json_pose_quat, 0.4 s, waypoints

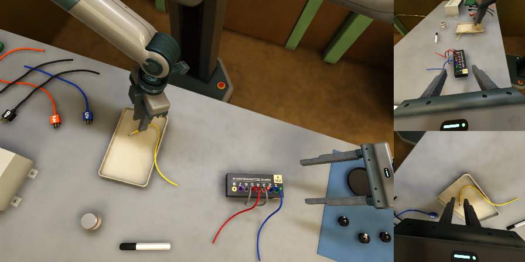R 533 156 47, 28 -20 -94, 58 82 0, 28. L 494 617 118, 34 -70 -63, -90 -44 0, 80. Camera 722 417 706, -34 -15 -93, -47 88 3
{"right": {"position": [0.533, 0.156, 0.047], "rotation": [0.167, 0.298, 0.938, -0.052], "gripper": 0.028}, "left": {"position": [0.494, 0.617, 0.118], "rotation": [0.229, 0.766, -0.478, 0.365], "gripper": 0.080}}

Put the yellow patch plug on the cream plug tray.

{"right": {"position": [0.533, 0.156, 0.125], "rotation": [0.166, 0.292, 0.940, -0.053]}, "left": {"position": [0.494, 0.616, 0.118]}}
